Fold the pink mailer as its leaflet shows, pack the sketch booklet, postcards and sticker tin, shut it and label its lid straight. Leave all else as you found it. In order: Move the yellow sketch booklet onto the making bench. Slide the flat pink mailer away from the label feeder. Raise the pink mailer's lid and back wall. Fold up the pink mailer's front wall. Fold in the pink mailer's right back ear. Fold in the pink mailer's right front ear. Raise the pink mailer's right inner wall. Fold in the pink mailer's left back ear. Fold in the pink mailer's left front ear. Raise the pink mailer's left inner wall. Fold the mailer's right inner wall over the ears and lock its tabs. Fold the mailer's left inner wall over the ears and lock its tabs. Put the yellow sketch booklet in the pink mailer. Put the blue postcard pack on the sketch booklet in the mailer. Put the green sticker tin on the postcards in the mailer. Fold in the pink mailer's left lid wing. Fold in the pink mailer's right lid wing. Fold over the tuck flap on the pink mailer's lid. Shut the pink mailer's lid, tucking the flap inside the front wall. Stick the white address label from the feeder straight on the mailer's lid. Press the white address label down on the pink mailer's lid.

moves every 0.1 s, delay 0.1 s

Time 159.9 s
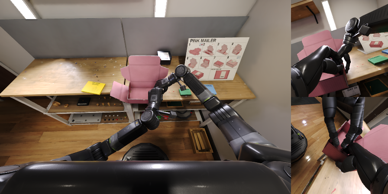C556 R526639352495600500400495492003t516539623i521558625m505557624r488556620l473557609e587598290 L525621339538570560508563423005t515463625i521443625m504444625r488444622l473441609e441626256 E500554

Rr501497499 L499499499
hold
hold
R499502499 L497503501
L495508501
L494512501
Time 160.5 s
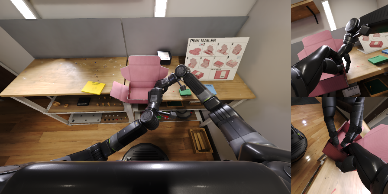C556 R526639352495600500400495492003t516539623i521558625m505557624r488556620l473557609e587598290 L525621339538570560508563423005t515463625i521443625m504444625r488444622l473441609e441626255 E500554

L496514500
L496516501
R498502499500500499500 L497516501t495508502
R498502499500500496500 L497515502499499501500t493512503
R497501499500499494500 L497514502t491515504
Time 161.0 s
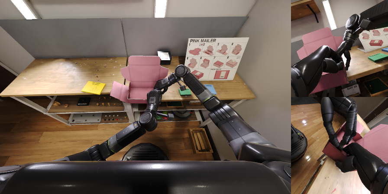C556 R526640352495600500400495492003t515539623i521558625m505557624r488556620l473557609e587598290 L524624339539569561508563423000t520453621i521442626m504444625r488444622l473441609e439627253 E500554

R497501499500499492500 Lt490519505
R497501499500500491500 Lt489522506
R497501499500500491500 Lt487524506
R498501499500500492500 Lt486527506
Lt485529506
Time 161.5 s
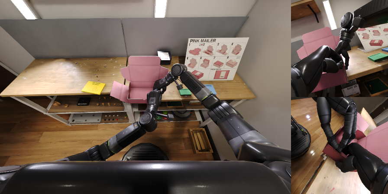C556 R526639352508600501401508492004t515538623i521557625m505557624r489555620l473557609e586596293 L524625339539568561508564423000t520451620i521440626m504444625r488444622l473441609e440627253 E500554

Lt484530505
R499502500 Lt483532505
Lt483534504
Rm500496498r500498499 Lt482536504
Lt482537503
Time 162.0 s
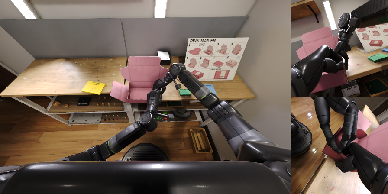C556 R525639352511599501401511492004t515538623i521557625m505556624r489555620l473557609e585596294 L524624339540568562509564424000t519454622i521441626m504444625r488444622l473441609e440627253 E500554

Lt481538503
Rt502512496i499492497m500498499r500499499 L497510503t480539503
Rt499500500i500500501m501500500r500501500 L497502503t480539503
R499502501t500499500i500501500m500501500l500501500 L497494503e500499507
R499502502t500499499i500503500m500502500r500502501l500502500 L497490501t482534500e501498508
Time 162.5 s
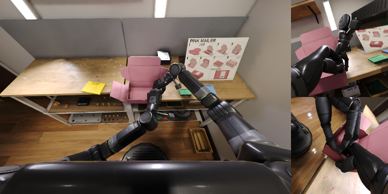C556 R525639352511599501401511492006t515536624i521557625m505557624r488555620l473557609e585595294 L524622339539568562509564424005t515463625i521443625m504444625r488444622l473441609e440627254 E500554

R499500502t500499499i500504500m500503500r500503500l500503500 L492488496495499503500t485527498e499498506
R500497502t500499499i500505500m500504500r500504500l500504500 L484486488489499505500t491519498e496498505
R500486501500502504500t500497500i500506501m500504500r500504500l500504500 L475484485485500507500t502504499i500497500m500496500r500496500l500496500
R501470500500504510500 L469485488483502509500t511487501
R502460499500506513500t500499501i500501500m499502501r499502502l499502500 L468487494484504509500t513511501i500497499m500495499r500493500l500493500
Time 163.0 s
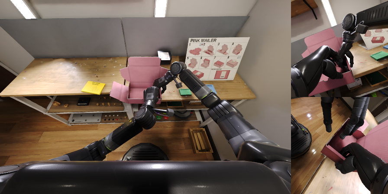C556 R525635352508600500401508494014t515533623i521563625m505561624r488560620l473562609e586595293 L517616334533580550505551414032t502488625i521442625m504442625r488442622l473439609e439626256 E500554

R502462499500507513500t501509499i500495499m499499501 L470489501487507509500t510485499i500495500m500495500e475485532
R498471499499507511500t500501501i500497500 L470491505489510510500t506490498i500492500m500493500r500493500l500494500e465479538
R491483499499507508500t500507499i500496500m500499500 L469492507490512510500t503485498e464477534
R483491498500506505500t499496502i500501501m500499501 L469493506491514510500
R476494496500506503500t500503499i500499500m500499500 L469494503492516509500
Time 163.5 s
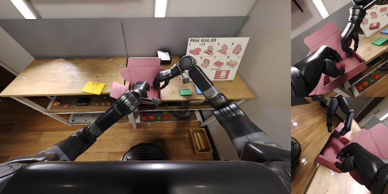C556 R524621352490599500401490504009t516536623i521560625m504561625r487561622l472563609e591595290 L502612334524592529486533407026t515475625i521434625m504434625r488433622l473432609e426618271 E500554

R473495497501507502500t500496501i500501500 L470495500494517509500
R472499498501508502500 L470496499497517507500
R474509499501508503500 L469497499499517506500
R474523499500508503500m500501500 L468497500500516504500
R479533500500507503500 L467497502501517503500
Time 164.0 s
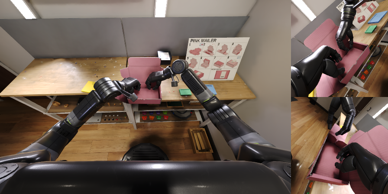C556 R511621351485599503403485517011t515534624i521560625m504560625r487561622l472563609e586599290 L487610335516597516456521413026t515474624i521433625m504433625r488432622l473431609e407608275 E500554

R486538500501504503500 L466498504502518502500
R494535500 L465498506503519501500
R498527500501500501500 L465498508504520500500
R500518500 L465498510504520499500
R501511499 L466498511503519498500
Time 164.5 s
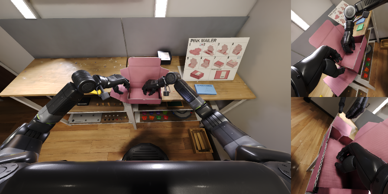C556 R505639352482598504404481523012t516534624i521560625m504561625r487561622l472563609e581606285 L468609338518597515427523435026t515474624i521433625m504433625r488432622l473431609e388596269 E500554

R501511498t499499500 L469498511503518497500
L472498512503517496500
Rt499497501 L473500512503516495500
L472503512503515493500
Rt498496502 L469506511504514490500
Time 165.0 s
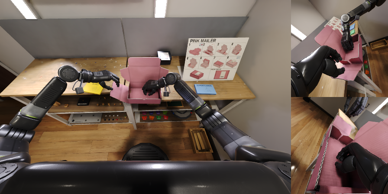C556 R505639353482598505405481523010t516535623i521560625m504561625r487561622l472563609e581606285 L453609345529595513414532461026t515474624i521433625m504433625r488432622l473431609e381589266 E500554

L466509511505513487500
Rt498495502 L466512511505512485500
L467514512505511484500
Rt498495501 L471515512504510485500
Rt498494501 L477514511503507487500
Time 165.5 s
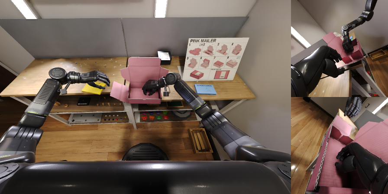C556 R505639353482598505404481523011t516535624i521560625m504561625r487561622l472563609e581606286 L437613350554583512419555482026t515474624i521433625m504433625r488432622l473431609e385594267 E500554

L486511508502505491500
Rt498494502 L494506504
hold
Rt497494502
hold
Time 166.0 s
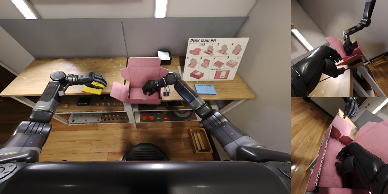C556 R505639353482598505404481523011t516534624i521560625m504561625r487561622l472563609e581606286 L432617352564576510424564489026t515474624i521433625m504433625r488432622l473431609e390596273 E500554

hold
Rt497493501
L501500502
L502501503
hold
Rt497493502
L501499501
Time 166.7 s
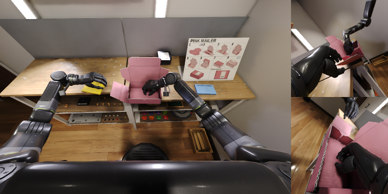C556 R505639353482598505404481523012t515534624i521560625m504561625r487561622l472563609e581606286 L432617352563577510424564488026t515474624i521433625m504433625r488432622l473431609e391596273 E500554

Rt497492502
L501502501500500499500
L501518500500500497500
L503537499500500495500
L508538499500499496500
L512527500
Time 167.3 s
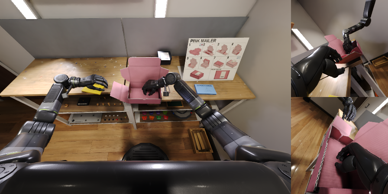C556 R505639353482598505404481523012t515534624i521560625m504561625r487561622l472563609e581606286 L433624352566574510427567488026t515474624i521433625m504433625r488432622l473431609e393598274 E500554

L516510501500501500500
Rt496492501 L519500501500502499500
Rt496491501 L522489501500504498500
L525484502501505498500
L528481503501506497500e506498509
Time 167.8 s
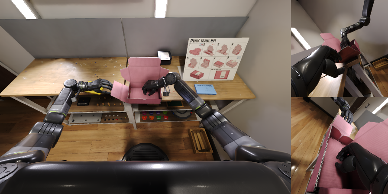C556 R505639353482598505404481523012t515533624i521560625m504561625r487561622l472563609e581606286 L441629352569572509429569490026t515474624i521433625m504433625r488432622l473431609e398602274 E500554

L529482503500507497500
L531485502500507496500
L534488502500506496500
Rt497492502 L535493502500505495500
L535498502500504496500m500499501
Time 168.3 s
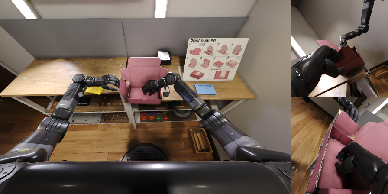C556 R505639353482598505405481523012t515533624i521560625m504561625r487561622l472563609e581606286 L456621352573568502432573499026t515474624i521433625m504433625r488432622l473431609e403602279 E500554

L531505501500502502500
L525510501500500510500
L520512502500500516500
Rt496491502 L517512503500500519500
L513513503500500521500
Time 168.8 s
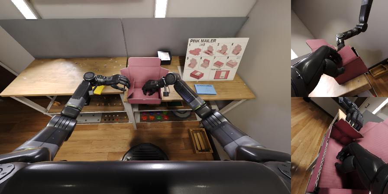C556 R505639353482598505404481523012t515533624i521560625m504561625r487561622l472563609e581606286 L470623353568574499426568501027t515474624i521433625m504432625r488432622l473431609e408604282 E500554

L509513502500500521500t500502500i500498500m500497500r500498500l499497500e492489507
Rt497491502 L507514502500500520500
L506515501500501519500
L505516500500501518500m499499501
L504517500500502518500
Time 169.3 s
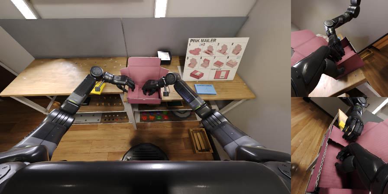C556 R505639353482598505405481523012t515534624i521560625m504561625r487561622l472563609e581606286 L473629353539592499408539502031t515476624i521430625m504429625r488430622l472428609e406599286 E500554

L503518500500502518500
L503516501501503517500t500497500i501500500r500503500l500502500
L501512501501503513500t500495500m501501499r500505500l500505500
Rt497490502 L499507501500502509500t500495500r500505500
L497504500500502505500t501491498i499505499m501504499r500502500
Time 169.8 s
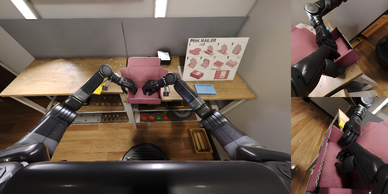C556 R504639353481598505405481523012t515534624i521560625m504561625r487561622l472563609e581606286 L474637353512599500401512507031t515474625i521429625m503429626r487432622l472430609e409595291 E500554

L497502500500503503500t502481494i499511498m500507499r500503499
L498502501500503502500t503472489i499516496m500509498r500505498
L498501501t503475490m500508497
L498501501500501501500t503475490i500516496m500509497l500502500
L498501501500501501500
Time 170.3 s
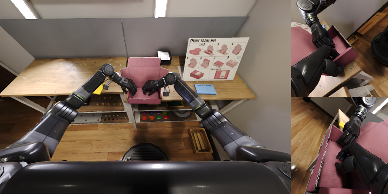C556 R504639353482598505405481523012t515534624i521560625m504561625r487561622l472563609e581606286 L473638353506600500401506511021t515468623i521432625m504432625r487435621l472433609e410594293 E500554

L499502501t502475490l500502500
L499504501i499516495
L499505501
L499507501
hold
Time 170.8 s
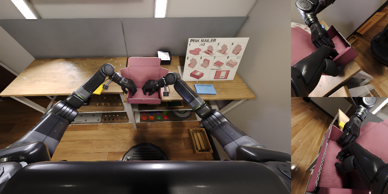C556 R505639353482598505405481523012t515534624i521560625m504561625r487561622l472563609e581606286 L473638353505600500401505512017t516466623i521434625m504435624r487437620l472435609e410594293 E500554

Rt497490501
hold
hold
Rt498490502
hold
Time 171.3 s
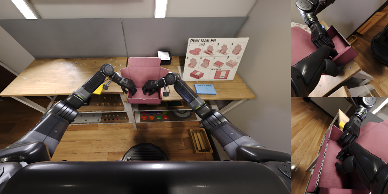C556 R505639353482598505405481523012t515533624i521560625m504561625r487561622l472563609e581606286 L473638353506600500401506512016t515465623i521434624m504435624r487437620l472435609e410594293 E500554

R501510500
R500507500
R500502500t499497501i500498500m500498500r500496500l500497500
R501495500t500502501i500496501m500496501l500496500 Lt501478491
R503486499500501501500t501504500i500496500
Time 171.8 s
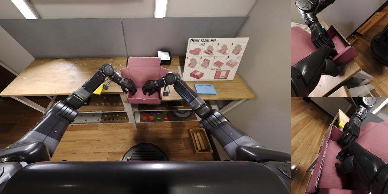C556 R504639353482598505404481523013t514532624i521560625m504561625r487561622l472563609e581606286 L473638353506600500401506512015t515465623i521434624m504435624r487437620l472435609e410594293 E500554

R503471496501508502500t501503500i500499500m500499500
R503463493501515503500t501508498i500496499m500498499
R501465489501519504500t500502500i500499500m500499500
R500472487500520505500t500501500i500500501m500499500
R497480484499519505500i500501500
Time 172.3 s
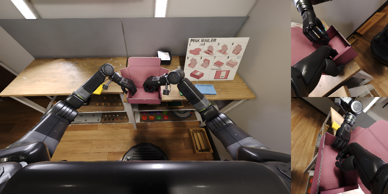C556 R505627350480598508409478535003t515538624i521556625m504557625r487557622l472559609e586606282 L473638353506600500401506512015t515465623i521435624m504436624r487437620l472435609e410594292 E500554

R495484483498518506500i500501500
R492487481497518508500
R490488480497518509500
R489491481498517510500
R488494484499517510500
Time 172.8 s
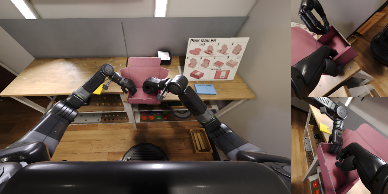C556 R502617341472595514431470566004t515537624i521557625m504556625r487557622l472559609e585613273 L472638353506600500401506512015t515465623i521435624m504436624r487437620l472435609e410594293 E500554

R487497487500517509500
R486499490502518509500
R485501492503518509500
R483502493504518509500e470516467
R480502494506518508500e474511473
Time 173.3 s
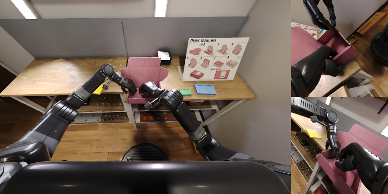C556 R496615335463590524457460581004t515537624i521557625m504556625r487557622l472559609e573624258 L472638353506600500401506512015t515465622i521435624m504436624r487437620l472435609e410594293 E500554

R478502494507518508500e476509476 Lt500479491r501501500
R477503495507517508500e473508476
R477503496507516507500e470506477
R475505500508515506500e469503482
R475506505508513506500e472501490
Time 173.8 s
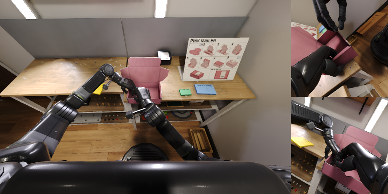C556 R484616332461579547492446584004t515537624i521557625m504556625r487557622l472559609e559628246 L472639353506600500401505512014t515464622i521435624m504436624r488437620l472435609e410594293 E500554

R475508513507510505500e478499505
R478508518506508504500e484497516
R487505514504505503500e492497515
R496502506
hold
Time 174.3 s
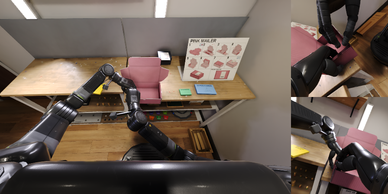C556 R472619338464570562510437577004t515537624i521557625m504556625r487557622l472559609e549628247 L473639353506600500401506512014t515464622i521435624m504436624r488437620l472435609e410594293 E500554

hold
hold
hold
R502500502
R503500502
hold
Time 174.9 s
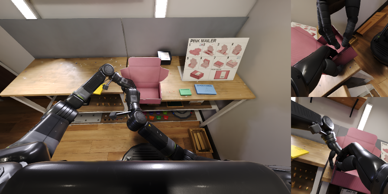C556 R472619338464570562511437577004t515537624i521557625m504556625r487557622l472559609e549628248 L473639353506600500401506512013t515464622i521435624m504436623r488437620l472435609e410594293 E500554

hold
hold
L504505501499500499500
L507504500499500497500t500481492m501506498r499502500
L505504500499500495500
L501503500499500494500
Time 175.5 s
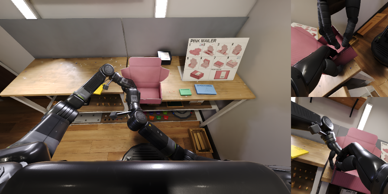C556 R473619338464570562511437577004t515537624i521557625m504556625r487557622l472559609e550628248 L474639353508600499401508511012t514464622i521436624m504437623r488438620l472435609e411594293 E500554

R502499500 L498503500499500495500
L497503500500500496500t501480493i500513497m500506499r500502500l500502500
L498502500500500497500
hold
Lt501482493i499514495m500508498r501504499l500503500
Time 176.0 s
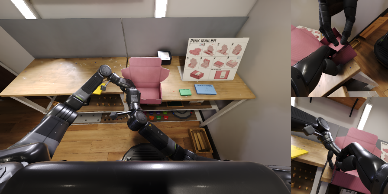C556 R473619338464570562511437577004t515537624i521557625m504556625r487557622l472559609e550628247 L472639353516599499402516511006t514460622i521438624m505439624r487439621l472437609e410596291 E500554

hold
Lt502482493i499514495
L501502500
R502502502 L500502500i500514495m500507497l500501500
R506507505 L498502500
R508512507500501500500
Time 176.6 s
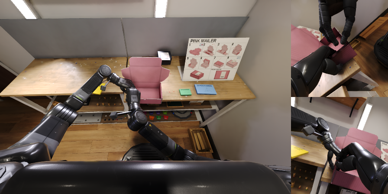C556 R473620338464570562511437577004t515537624i521557625m504556625r487557622l472559609e550628247 L472639353516599499402516511004t514458622i521439624m504440624r488441621l472440609e410596291 E500554

R506514504 L500502500
R503515501 L502502500
R502517500t499495501 L503502500500500501500
R502516501t497491503 L503502500500500503500
R502514502499500499500t496486505 L504501500500501507500
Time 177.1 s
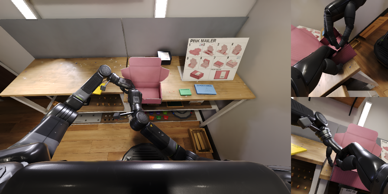C556 R475624340464569563512437577000t517546621i521557626m504556625r487557622l472559609e552628246 L472639353516599499402516511004t514458622i522439624m504440624r488441621l472440609e410596291 E500554

R501513503t495482506 L504501500500501510500
R501512503t494479506 L504501500501500512500
Rt493476506 L504501500501500513500
Rt492474506 L504501500501500512500
Rt491471507 L504501500501500509500t503481492i499515495m500508497r500502500l500501500
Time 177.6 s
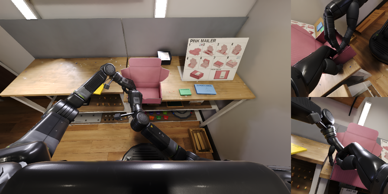C556 R475625340463568563512436576000t519549620i521560626m504556625r487557622l472559609e552628246 L472639353498600501401498511004t514459622i521440624m504441624r488441620l472440609e411593294 E500554

Rt490469506
Rt490467506 Lt503479491i499514495
Rt489465505
Rt489463505
Rt488462505
